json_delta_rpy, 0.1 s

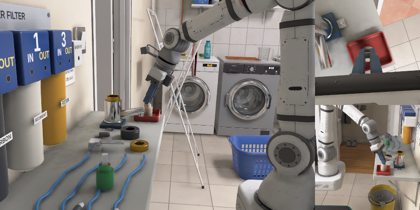R 457 -266 70, 39 -13 -91, -33 -94 -1, 9. Camera 424 739 311, 0 -97 -25, -100 -1 3

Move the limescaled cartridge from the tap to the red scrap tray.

{"arm": {"grip": 0.23}}
